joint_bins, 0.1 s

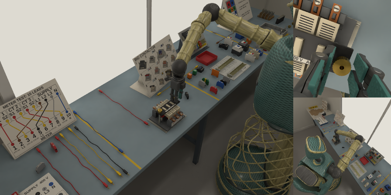R joints 109 9 70 98 -74 -71 -75, 653 182 136, 0 0 -100, -37 -93 0, 33. Torso joints 632. Base. Camera 400 1469 1298, 25 -70 -67, -94 -33 0

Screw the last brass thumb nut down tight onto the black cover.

126 129 131 128 126 126 88 75 127 128 128 128
